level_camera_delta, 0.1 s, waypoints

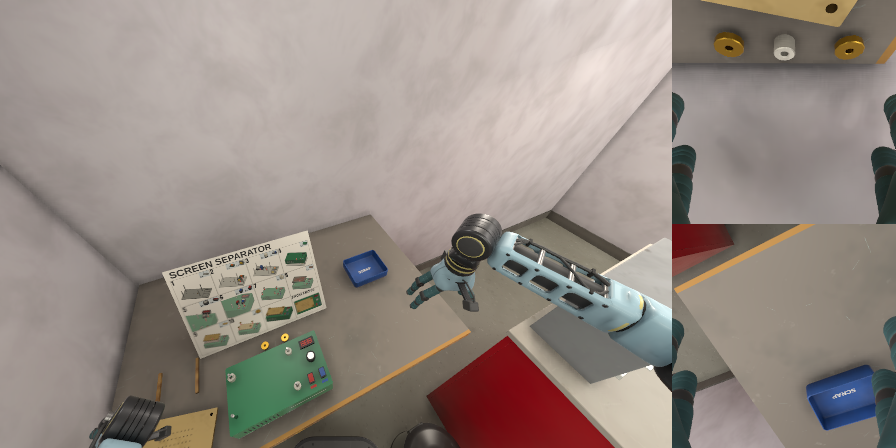R 257 518 284, 0 100 0, -100 0 0, 112, tips 19 -66 131, 19 66 131, -19 66 131, -19 -66 131. L -497 694 -10, -62 73 -27, 40 0 -92, 112, tips 18 66 131, 19 -66 131, -19 -66 131, -19 66 131. Base. Head 0 43. Camera 785, 0 68 73, 100 0 0

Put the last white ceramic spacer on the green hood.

R500500500500500500500t500500500i500500500m500500500r500500500 L498504498500500500485t500489500i500512500m500510500r500489500 B500500500 E499499
